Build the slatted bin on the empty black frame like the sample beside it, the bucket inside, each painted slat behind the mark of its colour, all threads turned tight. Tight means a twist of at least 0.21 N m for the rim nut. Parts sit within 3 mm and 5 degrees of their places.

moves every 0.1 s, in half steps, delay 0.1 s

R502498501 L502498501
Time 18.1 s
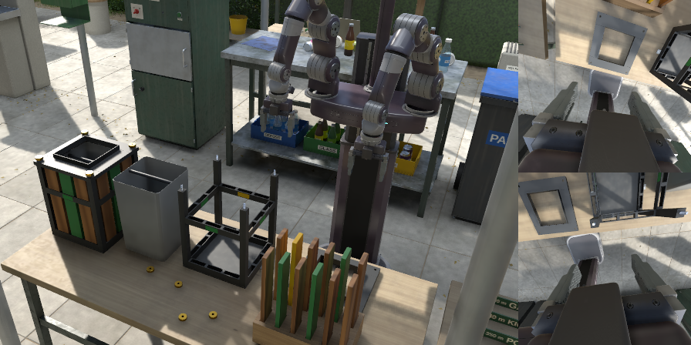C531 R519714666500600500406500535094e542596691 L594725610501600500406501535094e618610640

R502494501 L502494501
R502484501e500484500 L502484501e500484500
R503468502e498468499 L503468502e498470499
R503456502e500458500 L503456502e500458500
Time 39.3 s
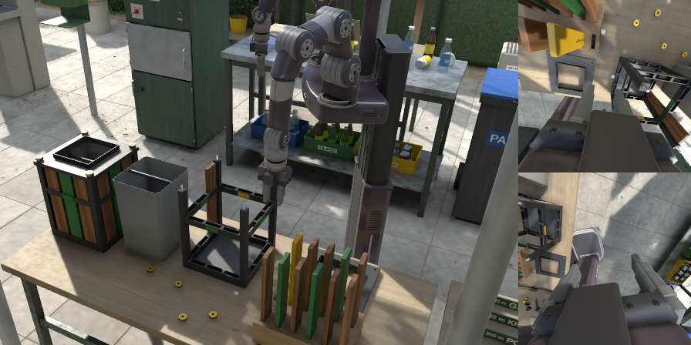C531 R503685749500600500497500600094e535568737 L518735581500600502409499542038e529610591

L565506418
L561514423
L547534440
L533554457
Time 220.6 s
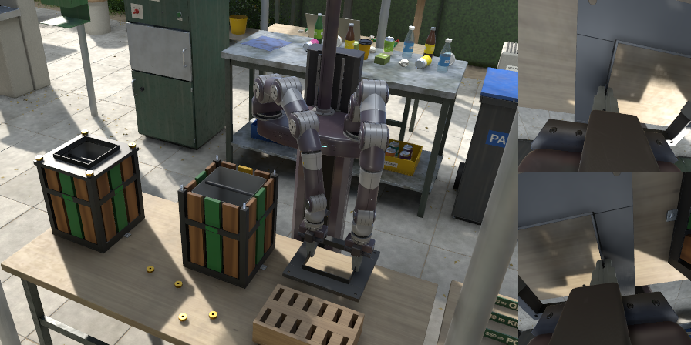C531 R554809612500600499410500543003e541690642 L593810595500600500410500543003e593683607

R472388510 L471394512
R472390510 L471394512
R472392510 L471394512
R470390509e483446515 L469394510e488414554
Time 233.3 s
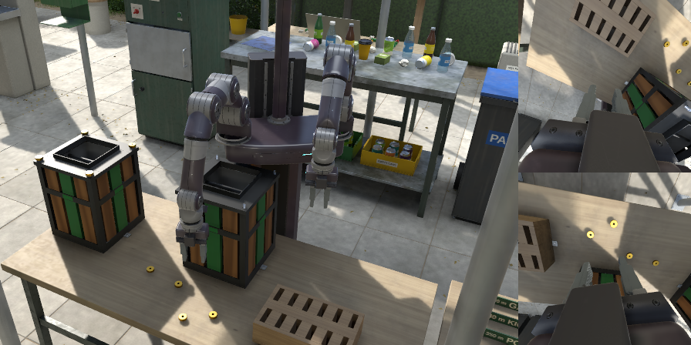C531 R453778558501600501400501510050e463659592 L553735579500600500400500510032e564631631

R465596477499502502500
R469596482
R474596485496502502500
R482594488
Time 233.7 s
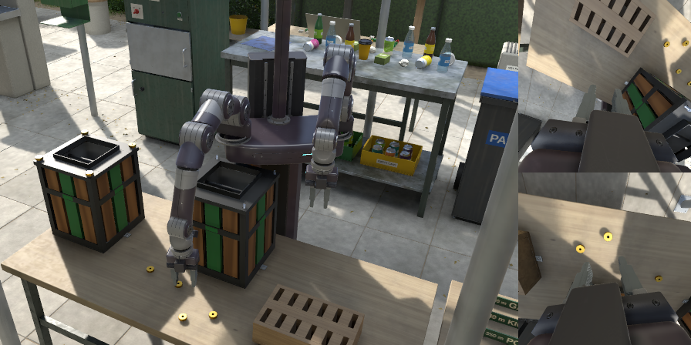C531 R445799553501600501401501511050e457680587 L553735579500600500400500510032e564631631

R487594491
R489592495
R494582498
R500572500499502502500
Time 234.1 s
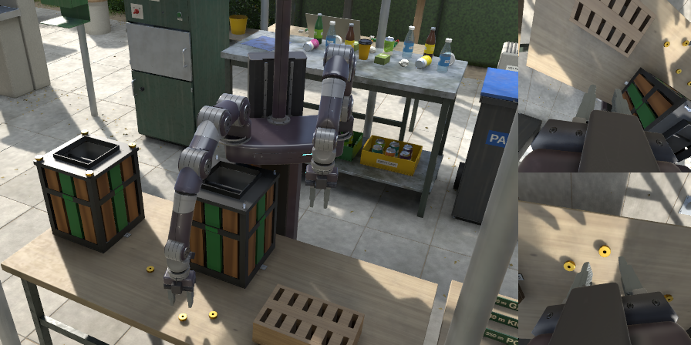C531 R442820551500600501401500511050e455703587 L553735579500600500400500510032e564631631

R502548501
R502528501
R500512500497500501500
hold
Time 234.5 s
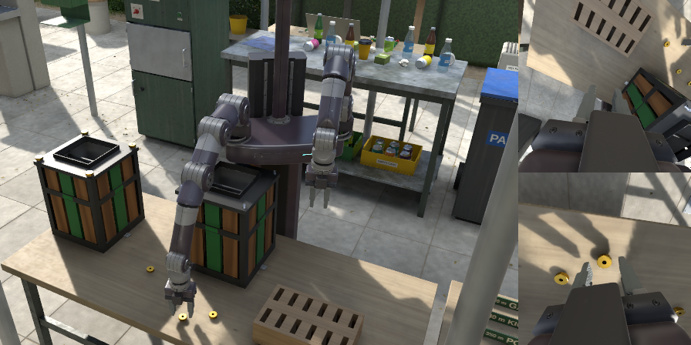C531 R442830551500600501401500512050e456717590 L553735579500600500400500510032e564631631

R502498501
hold
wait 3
R501496498
hold
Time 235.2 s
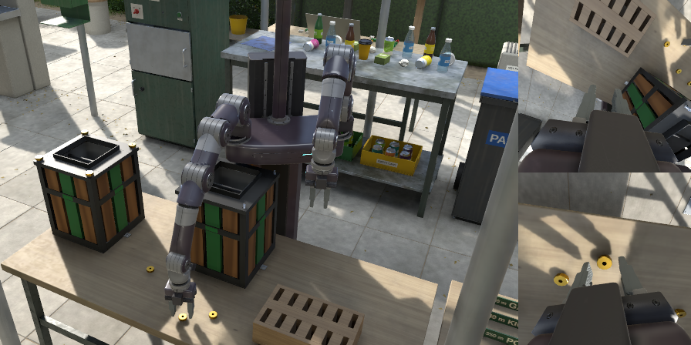C531 R442830551500600500401500512050e456717590 L553735579500600500400500510032e564631630

R502498501
hold
hold
R501508503
R502520504
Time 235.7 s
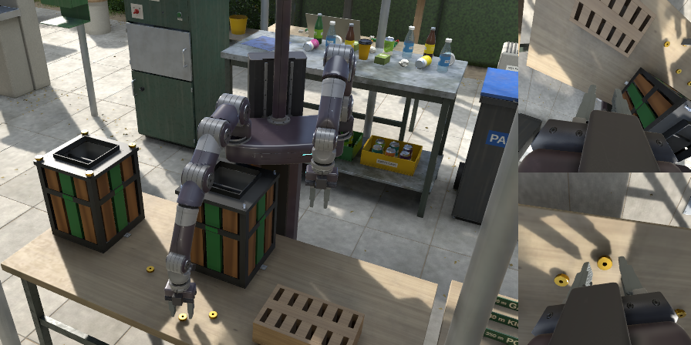C531 R442830550500600500401500512050e456717590 L553735579500600500400500510032e564631630

R503522502
R502518501
R502508501
hold
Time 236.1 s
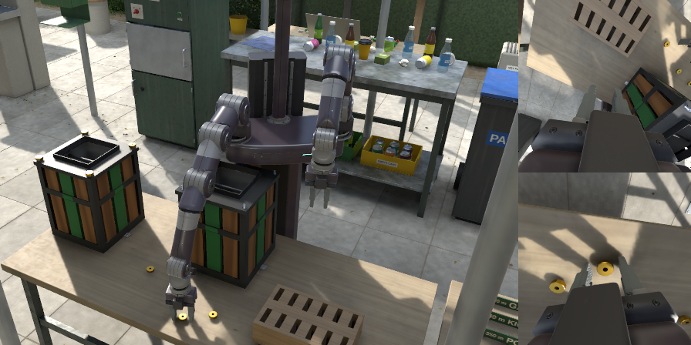C531 R442835551500600500401500512050e457724592 L553735579500600500400500510032e564631630

hold
R501498503500500500460
R501498503500500500460
R502498501499500502467
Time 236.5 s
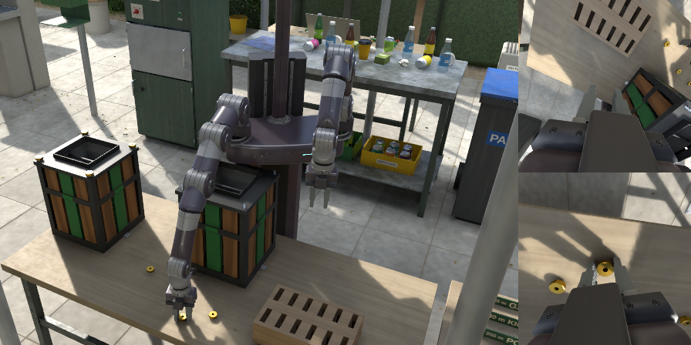C531 R442835551500600500401500512029e457724592 L553735579500600500400500510032e564631630

hold
R501496503
R501484503500496500500
R500468500500492500500
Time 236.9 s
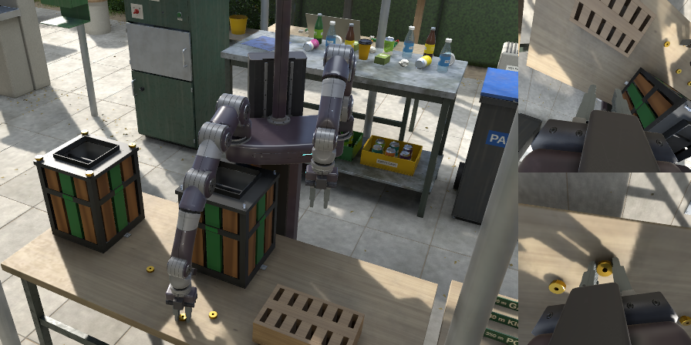C531 R442835551499600500401499512029e457724592 L553735579500600500400500510032e564631630

R500442500500486500500
R501420503501480498500
R502404504501474498500
R503394507500472500500
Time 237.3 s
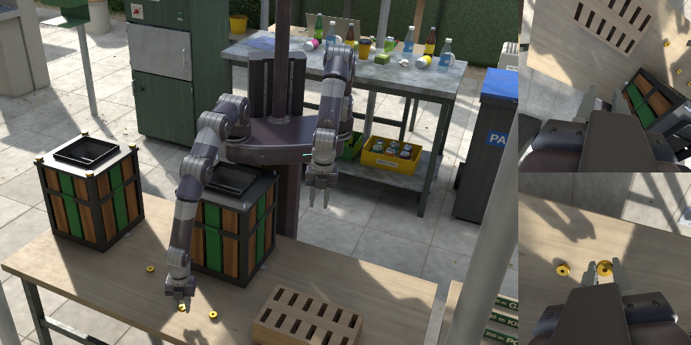C531 R442822551500600499400500499029e456710588 L553735579500600500400500510032e564631630

R505392511502472501500
R507392512503470499500
R505394513503470499500
R506396516503472499500
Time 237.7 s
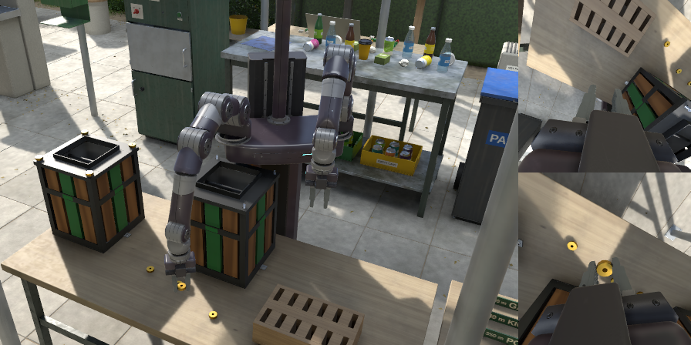C531 R443799553500600499403499477029e455685587 L553735579500600500400500510032e564631630

R507394519501472498500
R509396523501472498500
R510396524503470499500
R509394523502470501500
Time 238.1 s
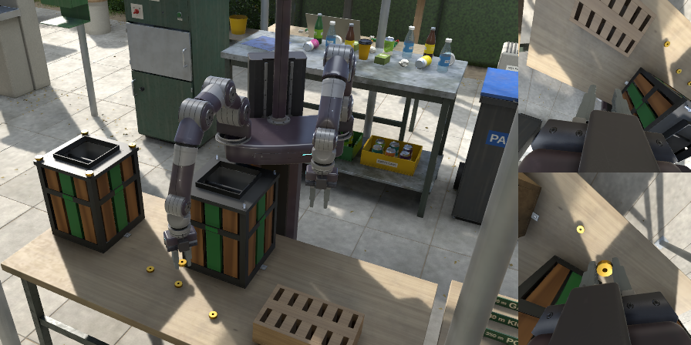C531 R444777558500600499410500457029e457664592 L553735579500600500400500510032e564631630

R509394523502472501500
R509396523503472499500
R509398523501472498500
R509400523501472498500
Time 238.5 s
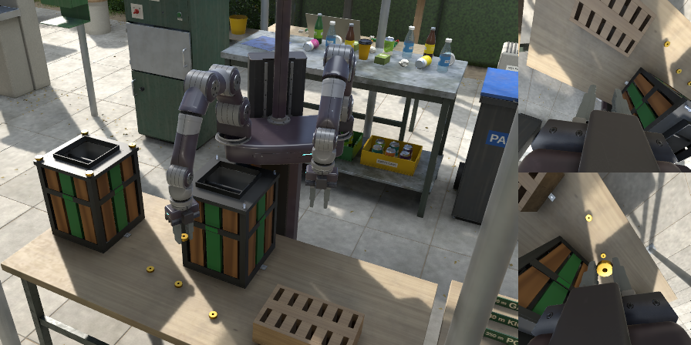C531 R446754562500600499421499439029e460645601 L553735579500600500400500510032e564631630

R508412520503476499500
R508426517503480499500
R507450512500486500500
R504468508500490500500
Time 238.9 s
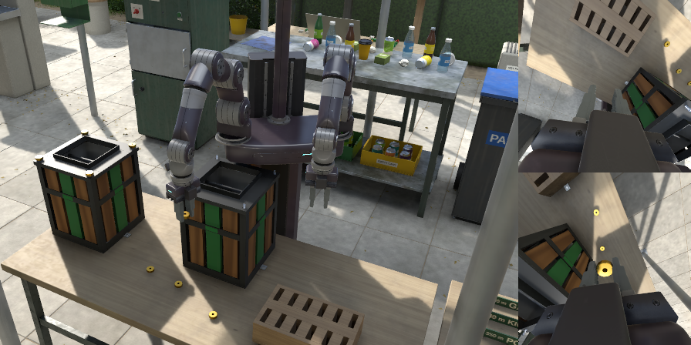C531 R448737567500600500432500426029e464632611 L553735579500600500400500510032e564631630

R502484504
hold
hold
B498497497
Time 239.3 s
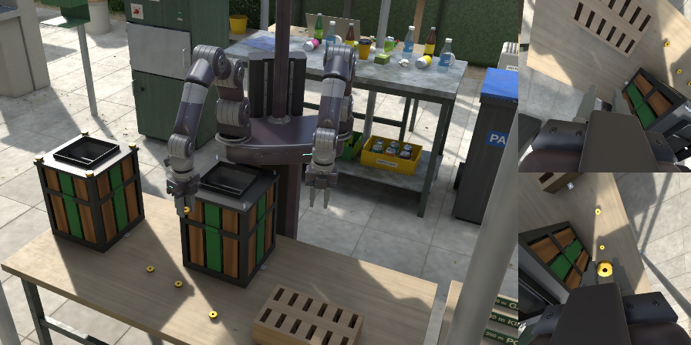C531 R448735567500600500435500424029e465630613 L553735579500600500400500510032e564631630

B493488487
B485476473
B477465459
B471457450
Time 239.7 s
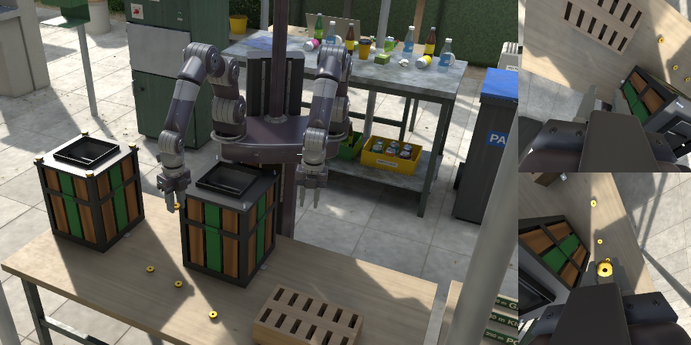C531 R436735574499600500430500428029e457630618 L541735580500600500401500515032e556631631

B468452446
B468452446
B471457450
B476464457
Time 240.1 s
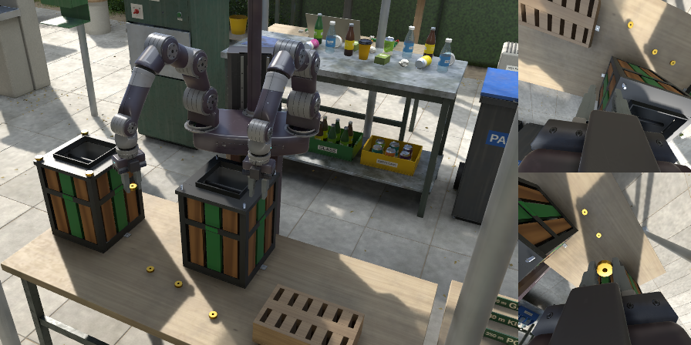C531 R395735602501600500420500440029e426630641 L500735591501600500405501531032e527631638

B483473468
B491485482
hold
hold
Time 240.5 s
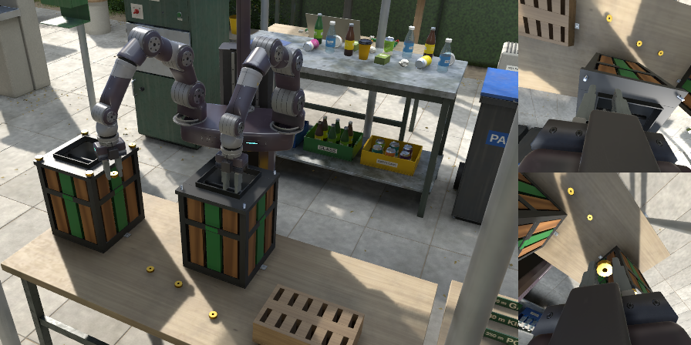C531 R379735618500600500415500447029e410630656 L483734598501600500408501539032e510631643

hold
hold
hold
hold
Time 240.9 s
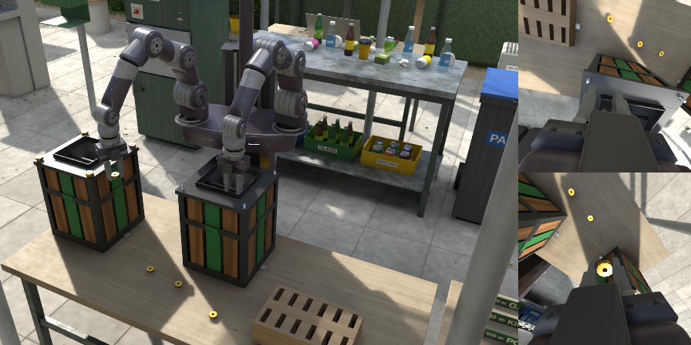C531 R381735616500600500415500447029e410630656 L484735597500600500408500538032e510631643

hold
hold
hold
hold
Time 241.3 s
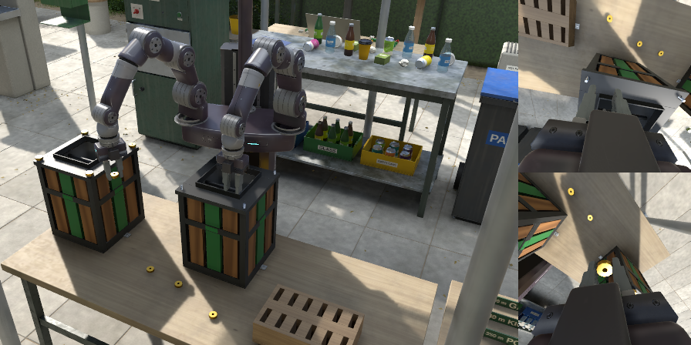C531 R380735617500600500415500447029e410630656 L484735597500600500408500538032e510631643

B500497498
B501488490
B501475480
B502462471
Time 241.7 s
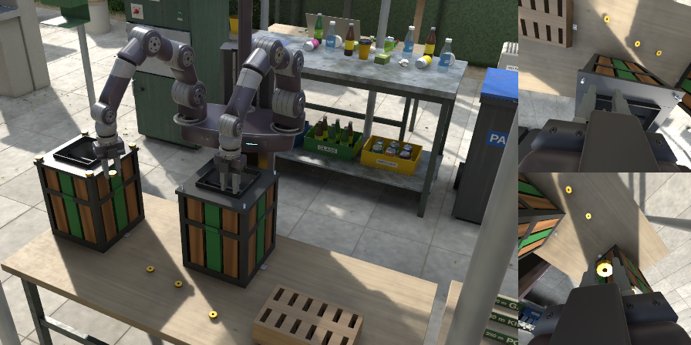C531 R376734619499600500414499449029e407630657 L480735598500600500408500540032e507631643

B502452464
B502445458
B502442455
B502442455
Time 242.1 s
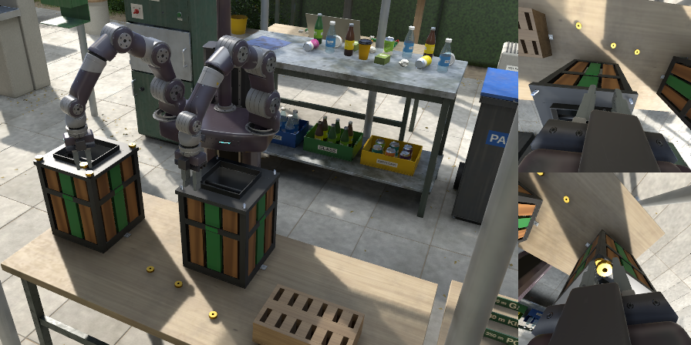C531 R344735635500600500409500459029e383630668 L444735602501600500414500551032e481631644

B501445456
B501451461
B502459468
B502471478
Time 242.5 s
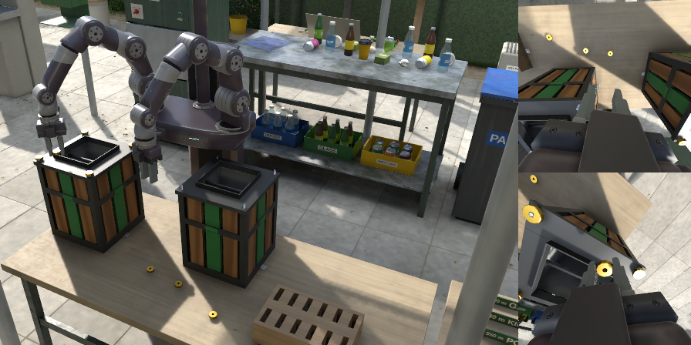C531 R314735657500600500404500471029e356630686 L409735612501600500421501561032e449631648

B501484487
hold
hold
hold
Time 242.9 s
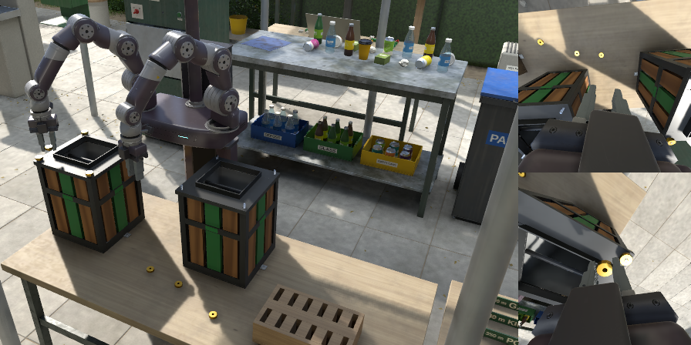C531 R307735663500600500403500474029e347630692 L401735614501600500423501564032e439631651

hold
hold
hold
hold
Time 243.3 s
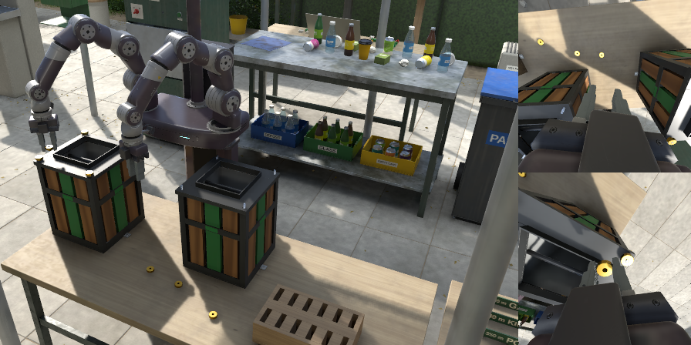C531 R307735663500600500403500474029e347630692 L400735614501600500423501564032e439631650

hold
L508510498500496500518
L512526493500490500500
L521550487500482500500
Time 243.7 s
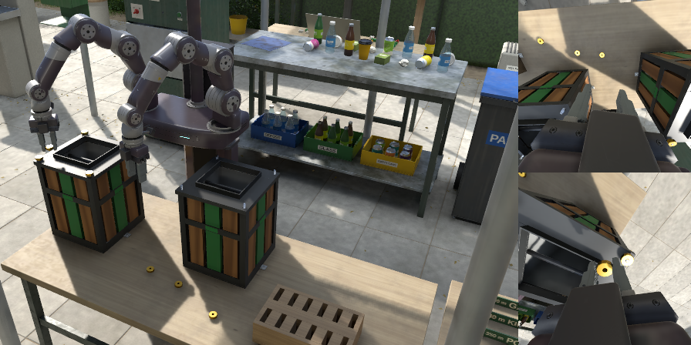C531 R307735663500600500403500474029e347630692 L401737614501600500421501562050e439632650

L528572483500474500500
L534586477500468500500
L538592475499466502500
L540594476499466502500
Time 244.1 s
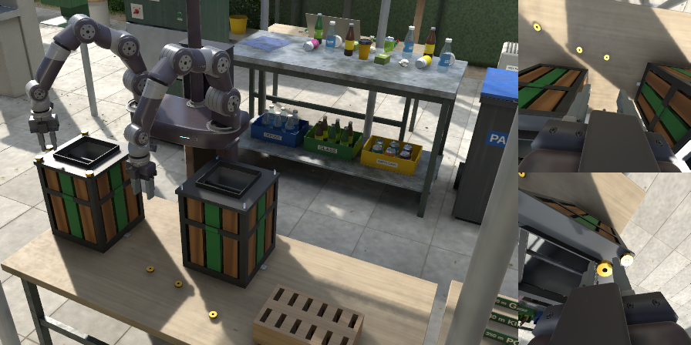C531 R307735663500600500403500474029e347630692 L407753610501600501410500544050e436639643

L539596478498466499500
L538598475497464501500
L538596475497464501500
L538594475499466502500
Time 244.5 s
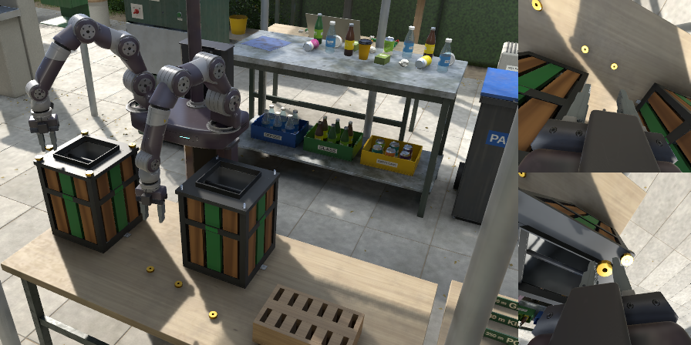C531 R307735663500600500403500474029e347630692 L415774604501600501402500520050e435654633

L540596476499466502500
L540596476498464499500
L538596475498464499500
L538596475497466501500
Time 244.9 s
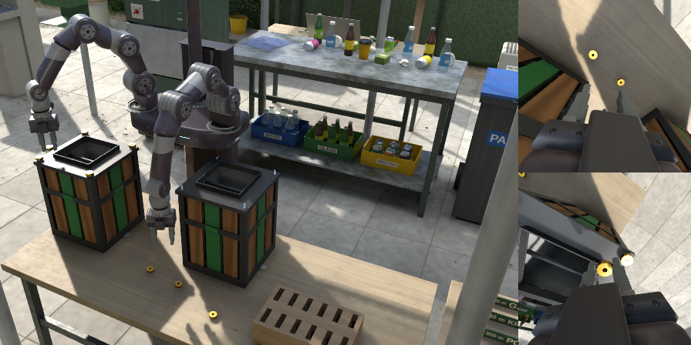C531 R307735663500600500403500474029e347630692 L423796599501600501400501493050e436671623

L537596477497466501500
L536596476497466501500
L536592476497466501500
L527582482499470502500
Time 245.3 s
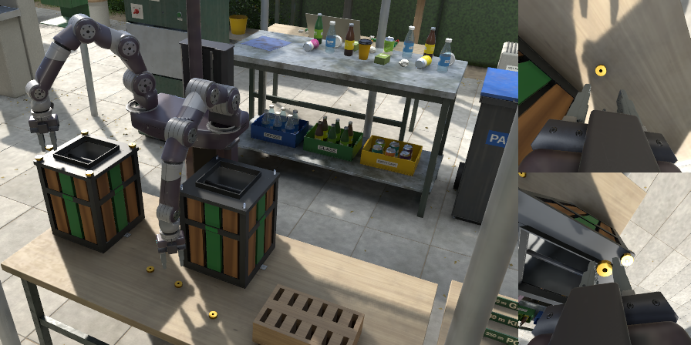C531 R307735663500600500403500474029e347630692 L431817594501600501405501468050e440692617

L516570491499474502500
L507548497497482501500
L503528499498490499500
L500512500
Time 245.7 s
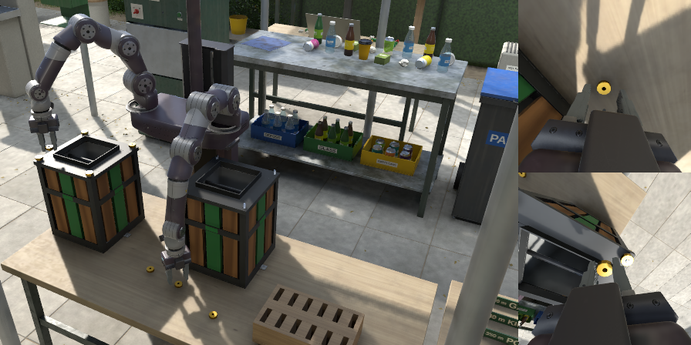C531 R307735663500600500403500474029e347630692 L434831592500600501412501453050e444708616

hold
hold
hold
R507496500500496500500 L502510501
R514496500500490500500 L503522502
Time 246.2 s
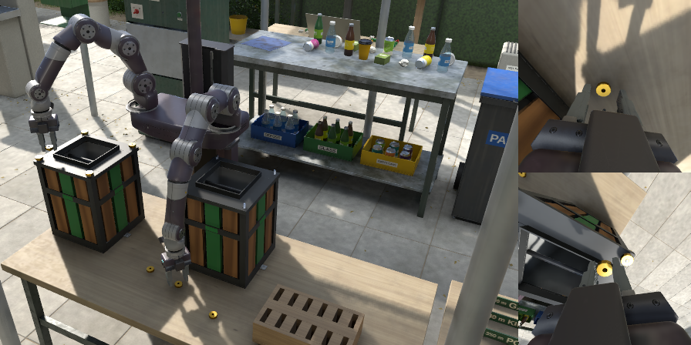C531 R307735663500600500403500474029e347630692 L433832592501600501412501452050e444710617

R530496498500482500500 L503524502
R544496496500474500500 L502518501499500502460
R555496494500466500500 L502510504499500502460
R559498494498464499500 L502500501497498501460
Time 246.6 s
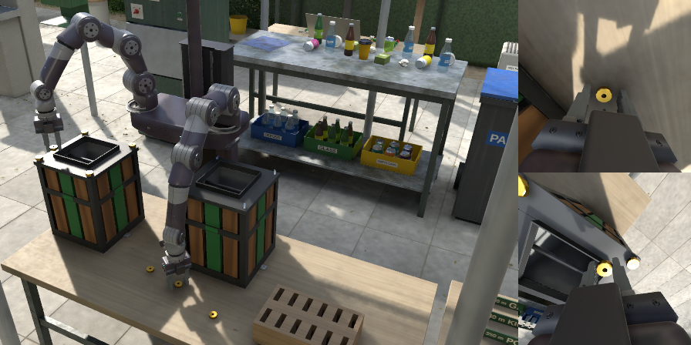C531 R313735662500600500408500461029e351628692 L434837592501600501412501452043e444715617

R562498494498464499500 L500490500500494500490
R560496493500462500500 L500476500500490500490
R560496493501462498500 L502454501500482500490
R560498493499462497500 L502434501500472500500
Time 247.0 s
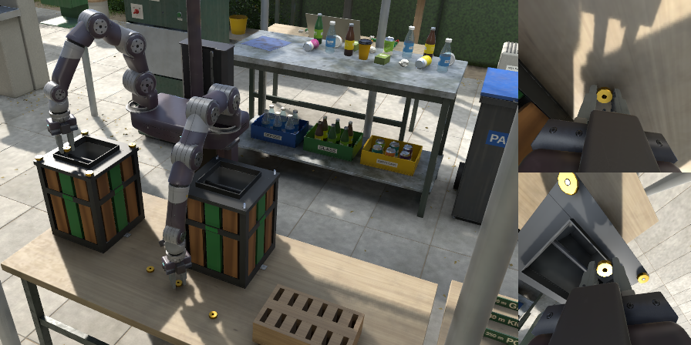C531 R326735660499600500422499437029e358625692 L434835592500600500414501448029e444713617

R560498493498464499500 L501422503500466500500
R560498493500464500500 L501416503503464499500
R560498493500462500500 L502414501503462499500
R559498491498462499500 L502414501500462500500
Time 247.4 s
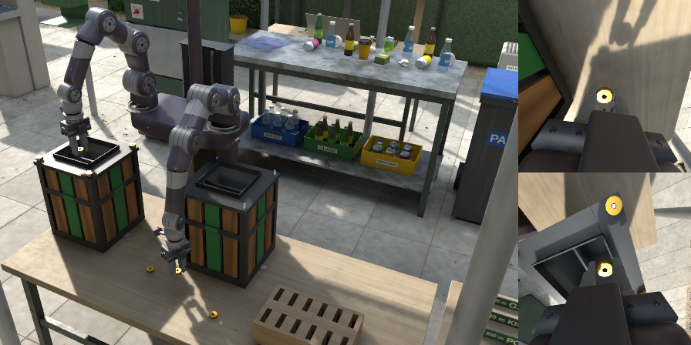C531 R339735658499600500443500418029e365623692 L434819592500600500429500430029e443696616

R558498489498464499500 L501414503500464500500
R558498489499464497500 L501412503503462499500
R558496489499462497500 L501414503503462499500
R559498487498462499500 L500414500500462500500
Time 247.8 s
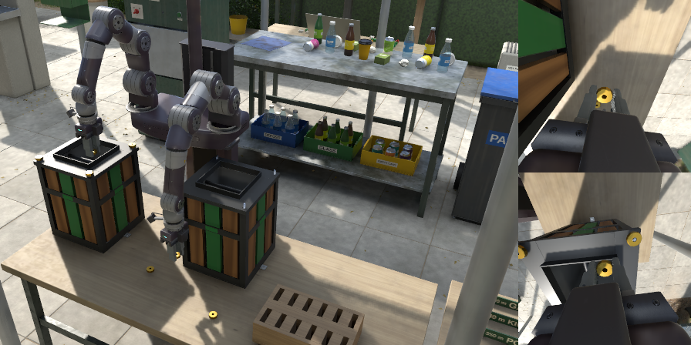C531 R352735655500600500468500405029e371622692 L434800592500600500452500412029e444678617

R558498486500464500500 L502414501500462500500
R558498486500464500500 L501414503503462499500e511432527
R559498484498462499500 L501414503503462499500e513440531
R557498483499462497500e514500497 L501416503502464501500e513438528
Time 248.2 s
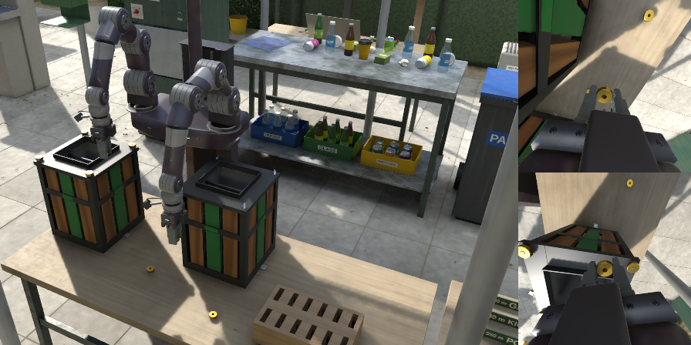C531 R364735652499600500496500400029e376622691 L434782592500600500479500402029e446662622

R557498483499462497500e521504490 L503416502500462500500
R556500482498464499500e521504487 L508422506501462498500
R557498480498464499500 L513426506503462499500
R557498480498462499500 L519432508502462501500
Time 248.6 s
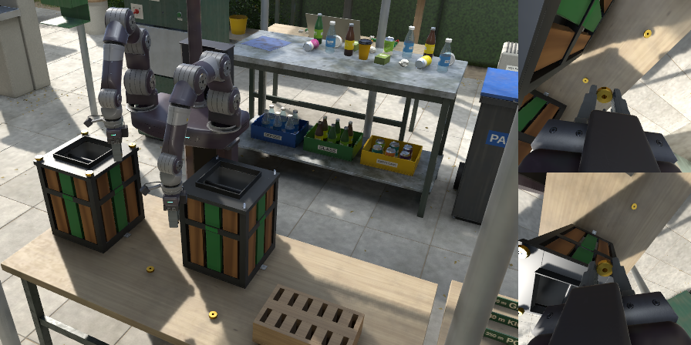C531 R376735648499600500524500403029e381622689 L435764593500600500507500400029e449648628

R558500479500462500500 L524436511500462500500
R556500478501462498500 L527440513500462500500
R556498478499462497500 L532448514501462498500
R554498476498464499500 L538454516501462498500
